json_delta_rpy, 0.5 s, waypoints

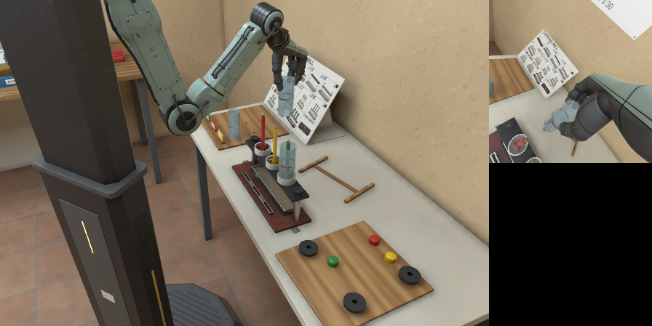R 506 -216 368, 1 0 -100, 97 -24 1, 43, tips 20 25 148, 31 87 150, 8 88 149, -13 51 67. Base. Camera -599 -684 898, 71 40 -58, 48 -88 -2

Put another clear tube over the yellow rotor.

{"arm": {"position": {"x": -97.3, "y": -17.5, "z": 20.4}, "rotation": {"roll": -0.2, "pitch": 0.5, "yaw": -6.8}, "grip": 0.25, "thumb": {"thumb_x": 1.7, "thumb_y": 20.6, "thumb_z": -4.8}, "index": {"index_x": -1.4, "index_y": -11.5, "index_z": -2.1}, "middle": {"middle_x": -0.7, "middle_y": -10.5, "middle_z": -2.8}, "ring": {"ring_x": 0.0, "ring_y": 0.0, "ring_z": -0.1}}, "base": {"forward": 0.3, "left": 0.0, "turn_left": 0.0}}
